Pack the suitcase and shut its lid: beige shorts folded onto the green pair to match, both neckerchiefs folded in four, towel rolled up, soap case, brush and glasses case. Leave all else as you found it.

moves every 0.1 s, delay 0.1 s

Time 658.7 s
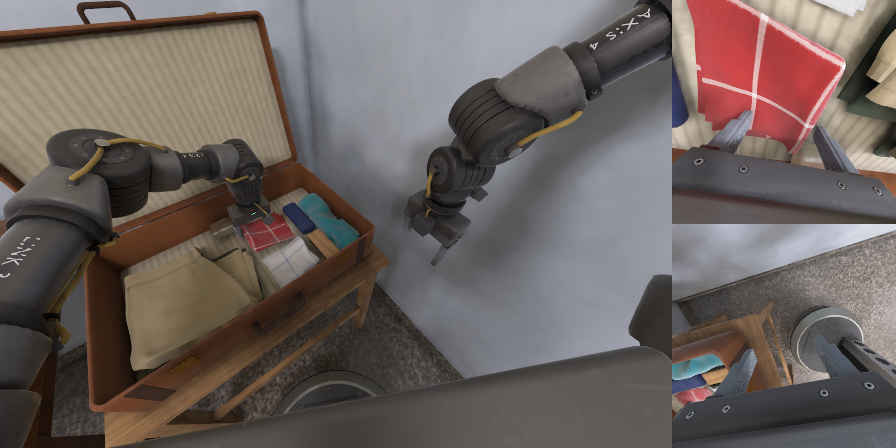C549 R547604324500600499557500418081e589488313 L429643371481597512423492437086e414547317 E491549

L496480495500500500500
L498473494
L499469494501500499500
L501469492
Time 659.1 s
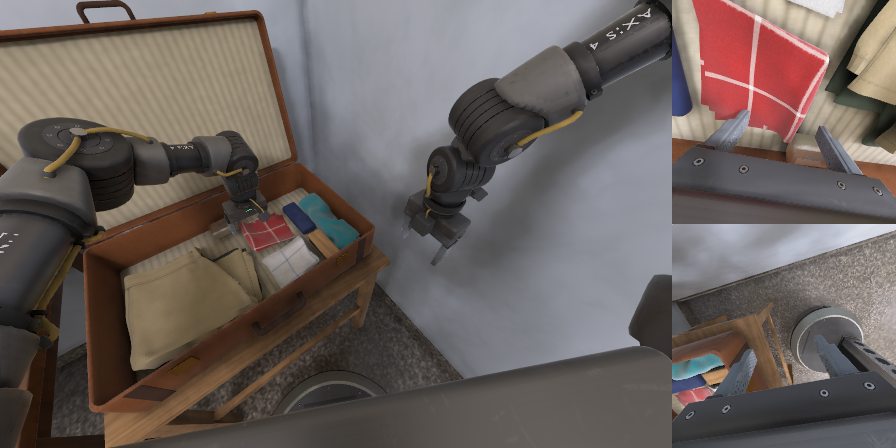C549 R548604324500600499557500418081e589488313 L427636369481597512423492437092e410542315 E491549

L501470492502501500500
L501469493504501501495
L501469493504501501500e493470492
L501470492504500501493e497467492
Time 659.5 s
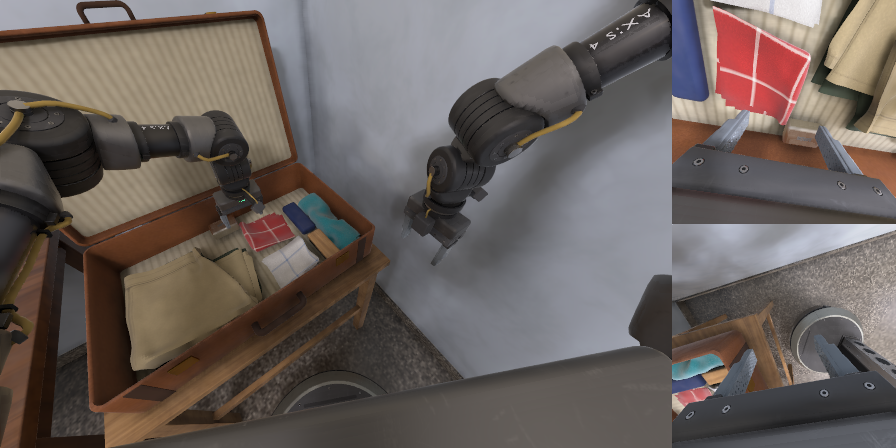C549 R548604324500600499557500418081e589488313 L428624366481597515422495437092e405533313 E491549

L501470492504500501500
L502470492504500502500
L502469492504501502500e497477491
L503470491504501501496e500470489
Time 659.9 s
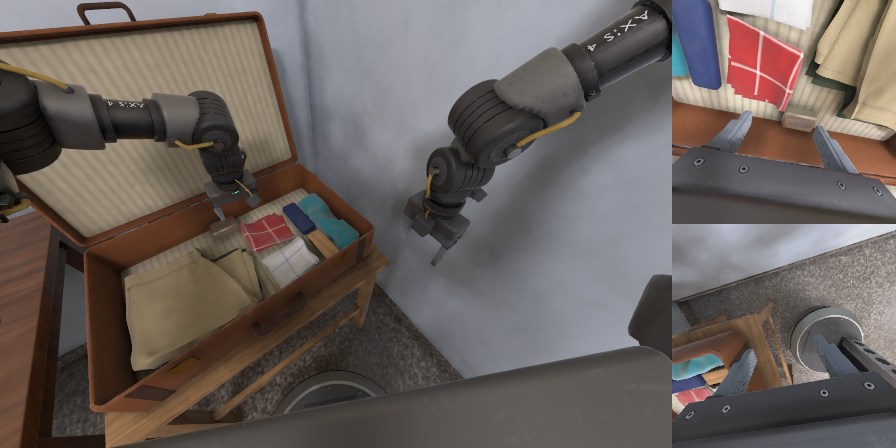C549 R547604324500600499557500418081e589489313 L428612363479596521422497437085e403522309 E491549

L503469491504500501500e500469487
L504471491504500501500e500475489
L503477492503500501500e499482491
L502483495503501501500
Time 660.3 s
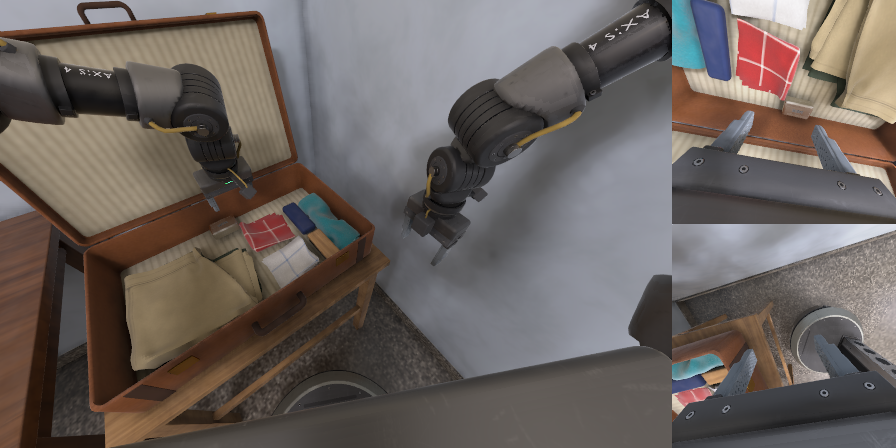C549 R547604324500600499557500418081e589488313 L430599359478594527422499438081e403510305 E491549

L501491497
hold
hold
hold
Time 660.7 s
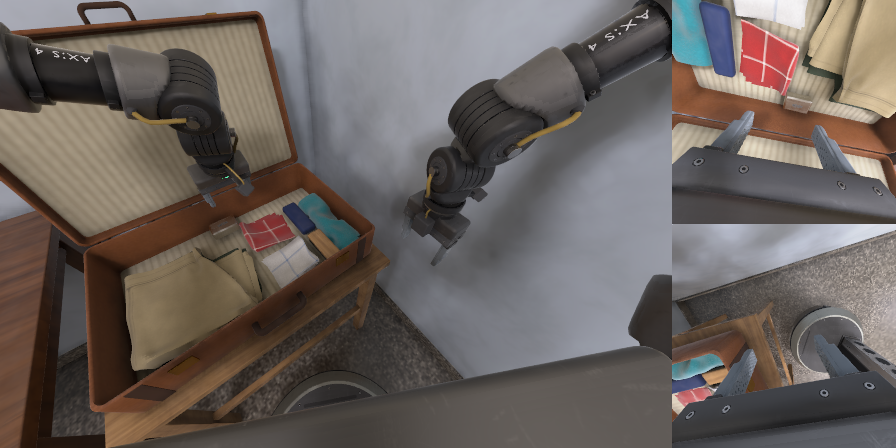C549 R548604324500600499557500418081e589488313 L430595358477593530421500438081e402507303 E491549

R500498500 L500499500
R500494500e500494500 L500494500e501495500
R500487500e500487500 L500487500e501487501
R500480500e500480501 L500480500e501480501
R500475499e500476499 L500475499e500477500
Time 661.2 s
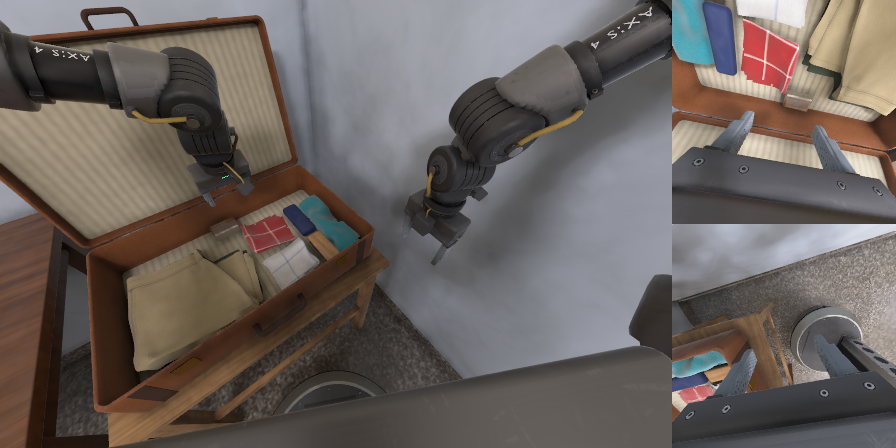C549 R548604324500600499557500418081e589489312 L430594358477593530421500438081e403508302 E491549

R500472499e501474497 L500472499e500475499
R500473500e501475497 L500473500e500475499
R500476500e501477499 L500475500e501476500
R500478500e500478500 L500477500e501478500
